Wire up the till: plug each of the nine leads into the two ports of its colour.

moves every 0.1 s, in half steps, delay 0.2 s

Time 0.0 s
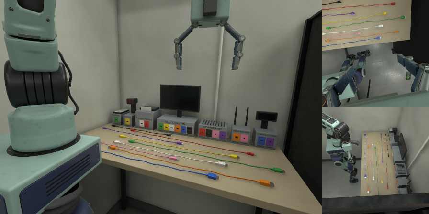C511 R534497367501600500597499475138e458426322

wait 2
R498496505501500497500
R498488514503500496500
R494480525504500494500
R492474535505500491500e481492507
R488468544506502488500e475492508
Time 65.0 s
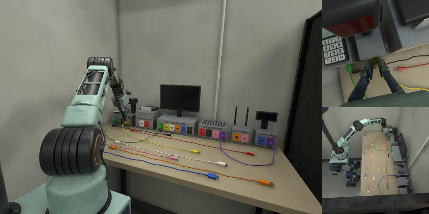C511 R441578522514594532592500461017e443497414

R515498522507500497500
hold
R514498520
R511498513505500497500
R504500505
R502500499504500498500
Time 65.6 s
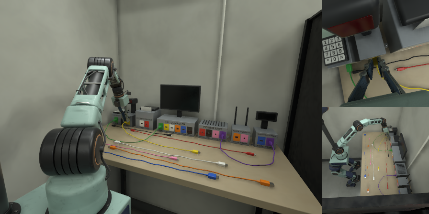C511 R441578522513594532592500462017e443497414

R501500497502500499500
R501500497
hold
hold
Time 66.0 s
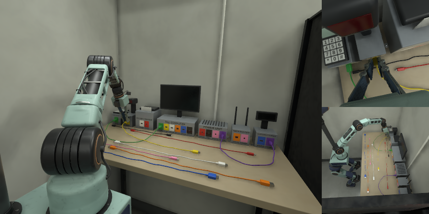C511 R441578522514593533592500462017e443495413

R501500497500500500510
R501500497498500501508
hold
hold
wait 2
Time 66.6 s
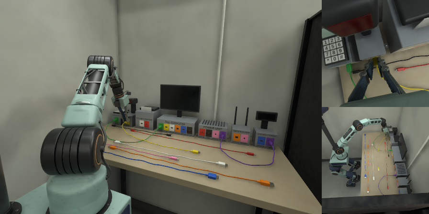C511 R441578522513593533592500462017e443495413

hold
hold
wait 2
R498488496
R499474489502502499500
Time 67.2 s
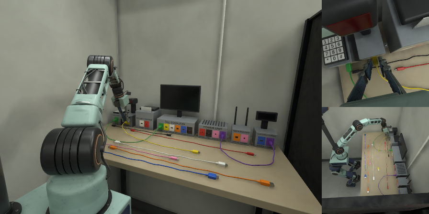C511 R441578522513594533592500462025e443495413

R508456471502506499500
R527448454500510500500
R557462439500518500500
R581488429502528499500
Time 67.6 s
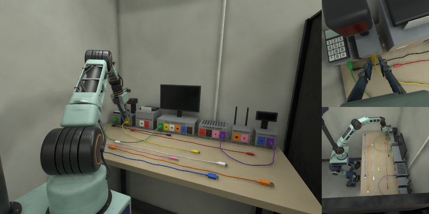C511 R442571518515593533591500459025e443491410

R591500427501534497500
R590500430501536497500
R587502431503538496500
R584502430503540496500
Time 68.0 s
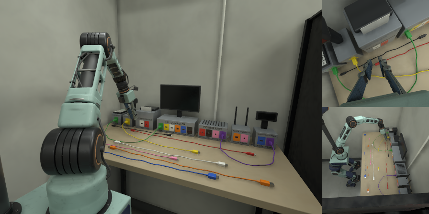C511 R457568504521593531583500444025e446478398

R583500429501542497500
R581500429501542497500
R578502431500542496500
R576502432500544496500
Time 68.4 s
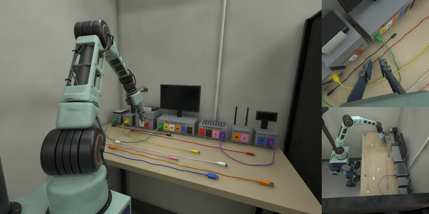C511 R478569487532591525559501420025e447472390

R578500431500544496500
R576500432500542496500
R576500432499542494500
R579500433499542494500
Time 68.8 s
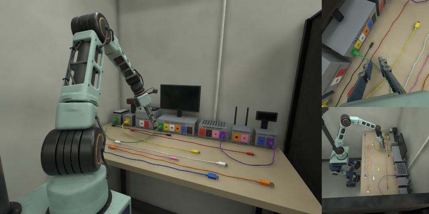C511 R495569472541590514531500405025e448469385

R580502432500544496500
R583502429500542496500e521500501
R582502427500540496500
R583504429498536496500
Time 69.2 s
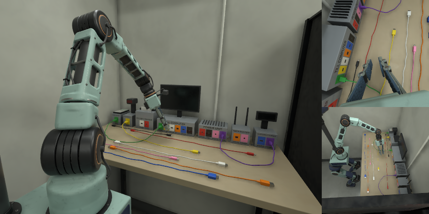C511 R512569457546589500499500400025e449468384

R583512429498534496500
R579520433498530496500
R569524440498524496500
R554526451498518496500
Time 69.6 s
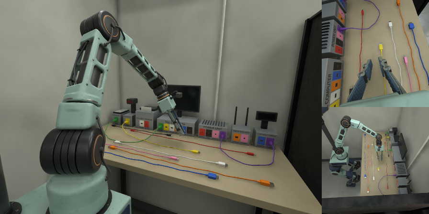C511 R530571442547587487472500404025e454469385

R535522467499512498500
R520514481
R509506491500502500500
hold
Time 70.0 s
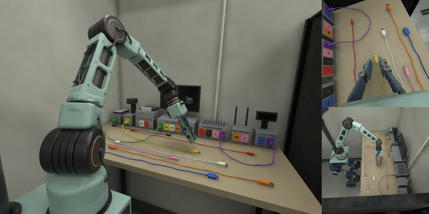C511 R541576433546587481461500408025e459471388

hold
hold
R500510500499500498503
R502522499
R504534498500498500500
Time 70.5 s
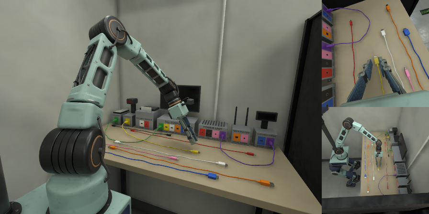C511 R541576432546587480460500408025e459471389

R504540498
R504538498
R504530500
R504520498
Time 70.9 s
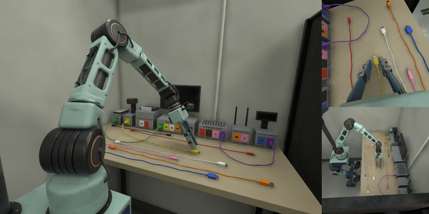C511 R542583431546587480461500408028e460473392

R502512499
hold
hold
hold
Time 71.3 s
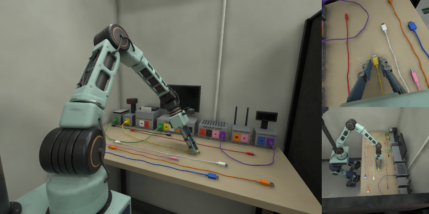C511 R543588431546587480461500408028e460475394

R500500500500500500472
hold
hold
hold
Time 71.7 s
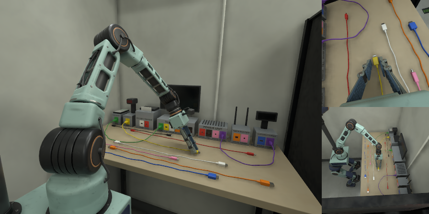C511 R543588431546587480461500408024e460475394

hold
hold
hold
hold
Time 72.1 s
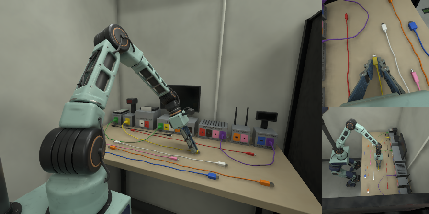C511 R543588431546587480461500408017e460475394

R500486500
R500470500500498500500
R495446507500488500500
R486432518500478500500
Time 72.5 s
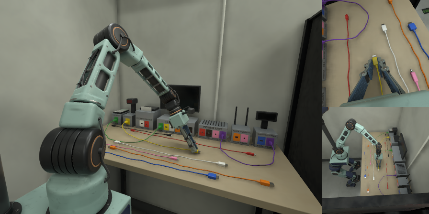C511 R543586431546587481461500408017e460475394

R470440539500464500500
R459462558500454500500
R454478567499448498500
R456488561500446500500
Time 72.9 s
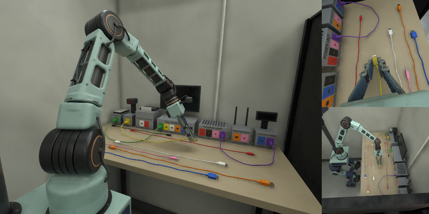C511 R538574437549587491481500402017e458469385

R455492559500444500500
R456494557500444500500
R455496555501446502500
R458498551501446502500
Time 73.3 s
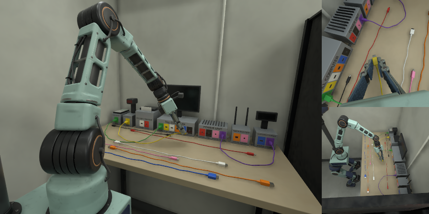C511 R528571451550586511522500402017e456465379

R456500550501446502500
R454502551500446500500
R453500554500446500500
R452502557500446500500
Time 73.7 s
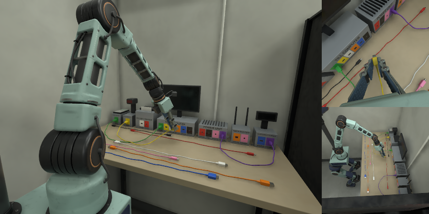C511 R519571462541586529559500419017e458463374

R454510562501448502500
R457522567499452503500
R472536562500464500500
R490542552500476500500
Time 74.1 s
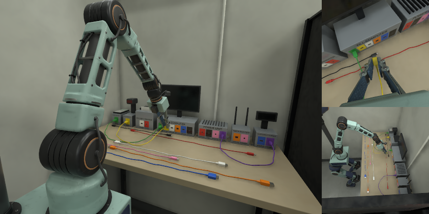C511 R509572475526587543585500448017e463464375

R501530539501486502500
R507514528
R503504512502500499500
hold
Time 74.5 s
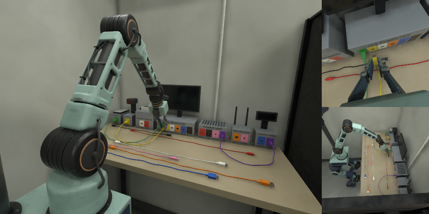C511 R507579486519587546593500462017e470469383

R500498500
hold
hold
R503500505
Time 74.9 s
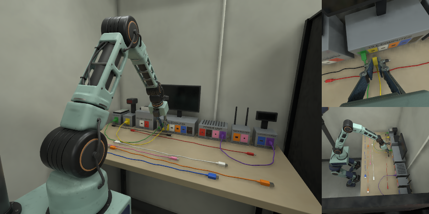C511 R507579487519586546592500462017e470470384

R505498511
R509500518
R510500522
R508500521
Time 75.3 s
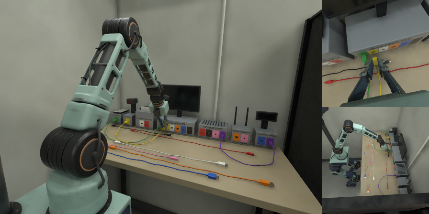C511 R508579488519587546592500462017e471471385

R506498517
R506498517
R509498522504500498500
R510496524505500497500
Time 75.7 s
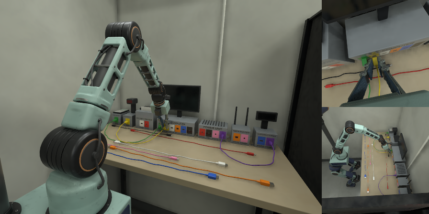C511 R509579491519587545592500462017e472473388

R510496526507500497500
hold
hold
R507496514506500499500
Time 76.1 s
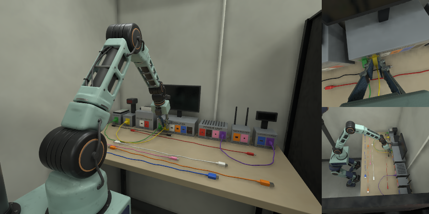C511 R510579493519587545592499462017e473474389

R503498505504500500500
R500498500
R498498496502500499500
R498498496
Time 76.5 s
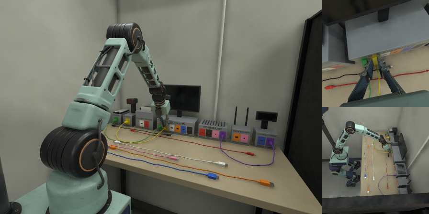C511 R510579493519587546592500462017e473474388

hold
hold
R499498498500500500510
R500498500498500501508
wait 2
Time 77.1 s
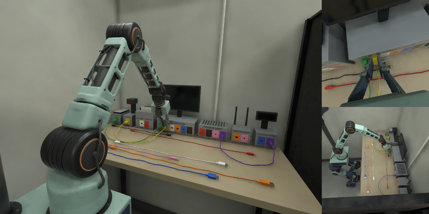C511 R510579492519586546592500462018e473473388

hold
hold
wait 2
R497488495
R496478491500502500500
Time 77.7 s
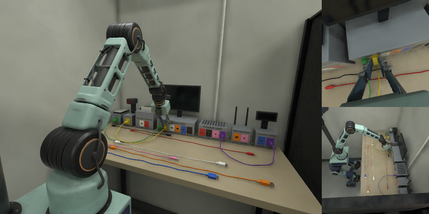C511 R510579492519587546592500462025e473473388

R495472489500514500500
R495474489496528502500
R496478491495538503500
R500486491495546503500
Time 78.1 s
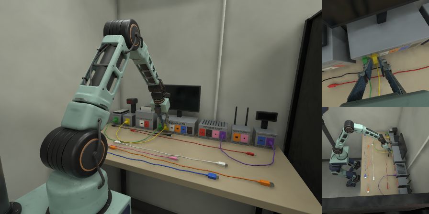C511 R509575491521587545591500458025e470471386

R503494492495550503500
R503498492495550504500
R505500491497550504500
R505504493497550504500
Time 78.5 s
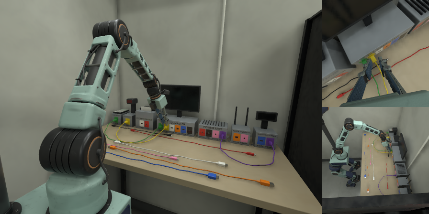C511 R508572489531589533572500431025e461472390

R505506496496550506500
R505506496496550506500
R506506495498550505500
R505508496500550504500
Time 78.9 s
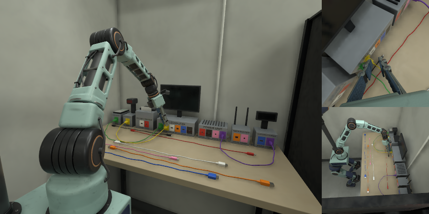C511 R509572487537591517542500409025e456477397

R507508497501550506500
R508508494501550506500
R508510494501548506500
R508510494501546506500
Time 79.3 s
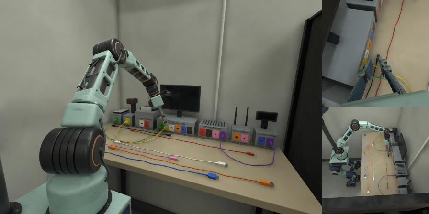C511 R511574486537593503505501400025e455484405

R508510494501540506500
R508508494502532504500
R506506495501522502500
R505504497501514502500
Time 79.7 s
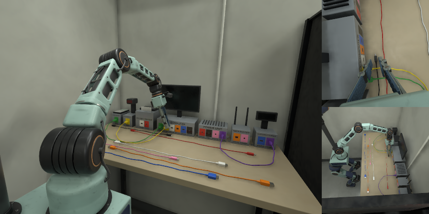C511 R512576485531595491471501404025e458492411

R502502499
hold
hold
hold
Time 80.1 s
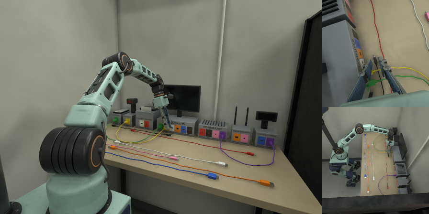C511 R514577484529595488460501408025e460494412

R500516504500500500496
R501530506
R503540505498500501500
R504540503
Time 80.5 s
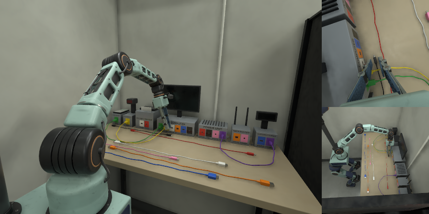C511 R513578484529595489460501408023e460494413

R503532501
R502520499
R502508499
hold
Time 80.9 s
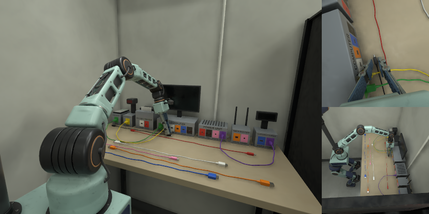C511 R514586485528595488460500408021e460498415

hold
hold
R500500500500500500479
hold
hold
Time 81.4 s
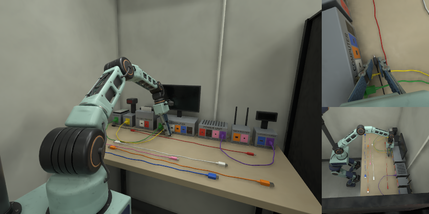C511 R514587485528595488460500408021e460498415

hold
hold
hold
hold
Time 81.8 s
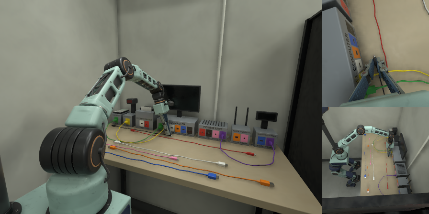C511 R514587485528595488460500408011e460498415

hold
R502488499
R505474497
R514454493
